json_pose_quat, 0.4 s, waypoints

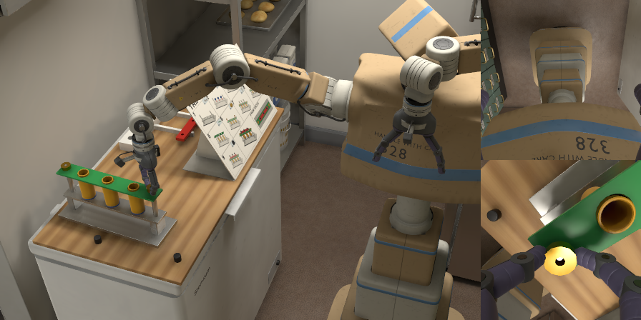R 315 -701 199, 1 -2 -100, -66 -75 0, 21, tips 0 -19 144, 0 18 145. L 284 -9 434, 0 0 -100, 0 -100 0, 126, tips 0 75 146, 0 -74 147. Base. Camera 1487 87 1390, -72 -31 -63, -36 93 -5
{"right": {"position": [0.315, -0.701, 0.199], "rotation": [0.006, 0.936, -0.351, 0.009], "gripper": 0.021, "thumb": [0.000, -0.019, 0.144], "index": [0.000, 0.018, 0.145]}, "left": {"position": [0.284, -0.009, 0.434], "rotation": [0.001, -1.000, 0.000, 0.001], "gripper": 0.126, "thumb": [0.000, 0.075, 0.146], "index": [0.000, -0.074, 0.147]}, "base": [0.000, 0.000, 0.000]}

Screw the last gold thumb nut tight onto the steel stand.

{"right": {"position": [0.309, -0.702, 0.200], "rotation": [0.008, 0.661, -0.750, 0.006], "gripper": 0.006, "thumb": [0.000, 0.012, 0.128], "index": [0.000, -0.026, 0.117]}, "left": {"position": [0.284, -0.010, 0.434], "rotation": [0.002, -1.000, 0.000, 0.002]}}
